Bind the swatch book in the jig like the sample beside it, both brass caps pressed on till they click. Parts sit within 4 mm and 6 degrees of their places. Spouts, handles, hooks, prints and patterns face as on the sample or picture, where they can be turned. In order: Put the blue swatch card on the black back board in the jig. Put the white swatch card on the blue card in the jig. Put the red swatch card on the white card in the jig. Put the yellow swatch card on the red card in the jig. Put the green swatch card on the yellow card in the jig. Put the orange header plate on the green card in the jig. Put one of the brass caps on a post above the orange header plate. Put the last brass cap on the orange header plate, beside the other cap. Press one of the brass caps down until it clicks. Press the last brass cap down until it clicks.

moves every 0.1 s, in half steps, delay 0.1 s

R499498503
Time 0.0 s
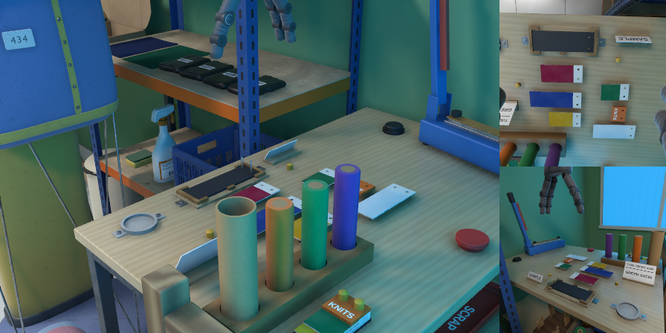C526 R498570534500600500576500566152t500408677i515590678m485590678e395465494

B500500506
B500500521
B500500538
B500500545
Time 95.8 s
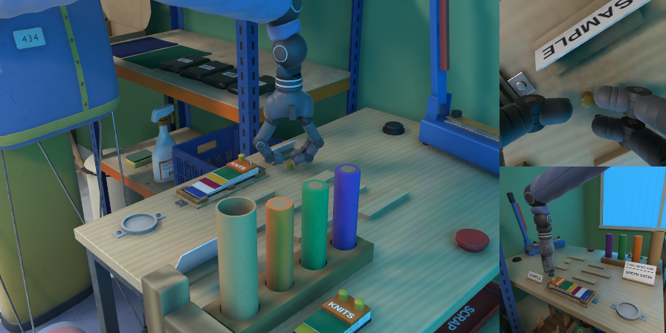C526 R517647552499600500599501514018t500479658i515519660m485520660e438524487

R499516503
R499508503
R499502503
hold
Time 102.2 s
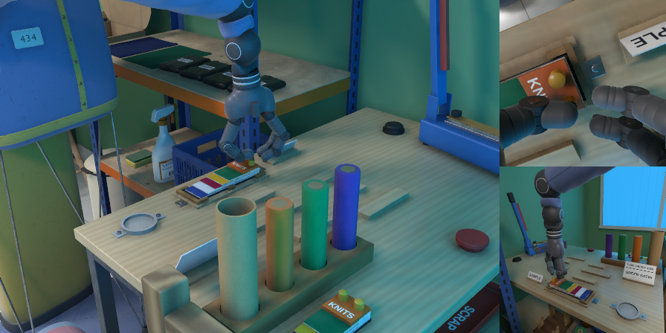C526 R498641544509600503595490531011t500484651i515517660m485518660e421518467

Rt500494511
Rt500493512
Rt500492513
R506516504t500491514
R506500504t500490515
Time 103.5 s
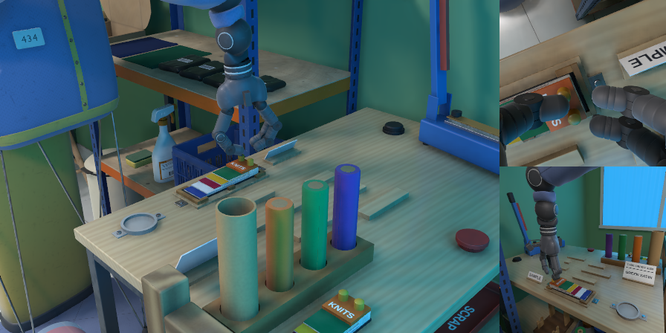C526 R494637549510599503594490531018t500477663i515517660m485518660e420515468

R500524504t500502497
R500526504
R501528502
R501528504t500496505
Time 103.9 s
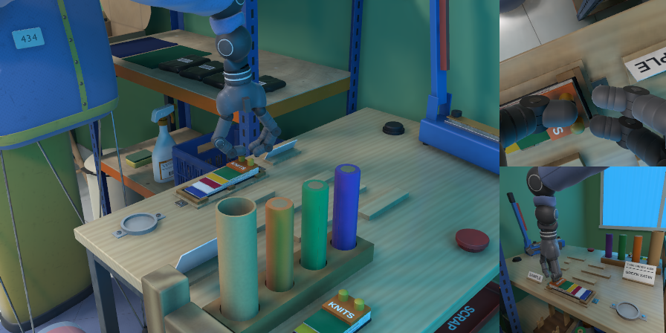C526 R494640549509600503595490531011t500484653i515517660m485518660e421518468

R503528503t500495508
Rt500493510
Rt500492512
Rt500491513
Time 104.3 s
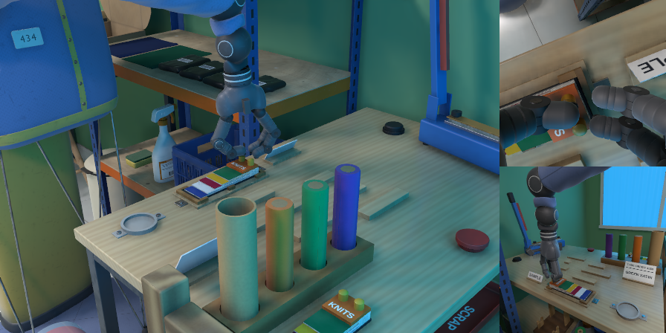C526 R493641549509600503595491531010t500485651i515517660m485518660e422518468

Rt500490514
R504518505t500478513i500510500m500510500
R504506505t500471514i500513500m500513500
R501484504t500467513e489486494
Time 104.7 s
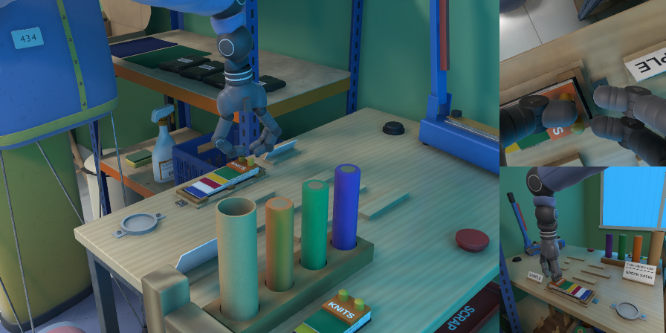C526 R494640549509600503595491531017t500482654i515522660m485522660e422518468

R494456500t500468511
R494432496500500500500
R501414491499500503500t500503496
R508412486497500508500t500515494e488442518
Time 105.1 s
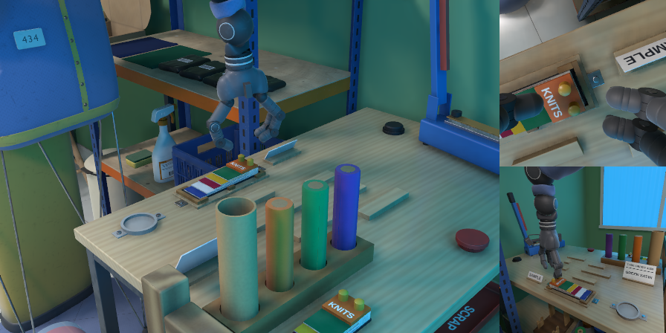C526 R494629548508600503595491531058t500450666i515530660m485530660e419512468

R511424483495502510500t500517494e490420536
R509440484495500510500t500510496e493422542
R506458487497500510500e496452529
R503476492
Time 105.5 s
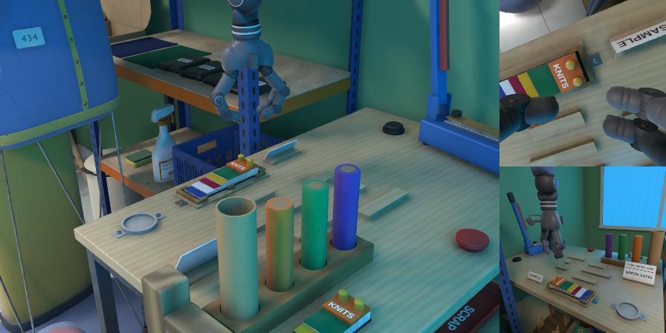C526 R496615544502600500595498531041t500467659i515530660m485530660e416496475

R502490495
R500496500
hold
hold
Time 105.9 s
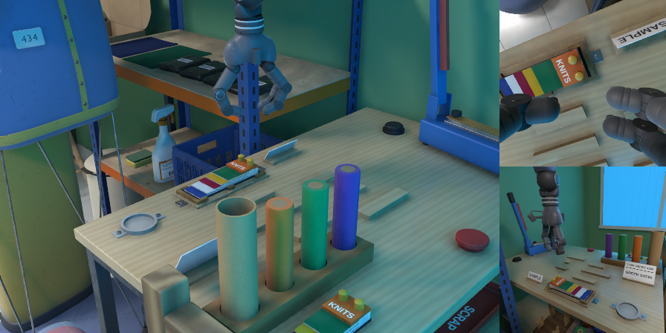C526 R496613543500600500595500531040t500468659i515530660m485530660e416494476

hold
hold
hold
hold
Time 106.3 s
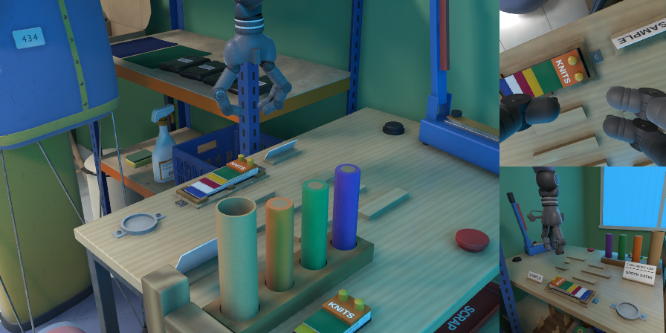C526 R496613543500600500595500531040t500468659i515530660m485530660e416493476

hold
hold
hold
hold
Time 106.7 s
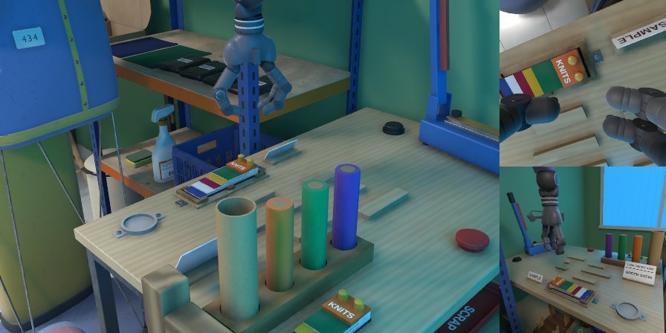C526 R496613543500600500595500531040t500468659i515530660m485530660e416494476

done
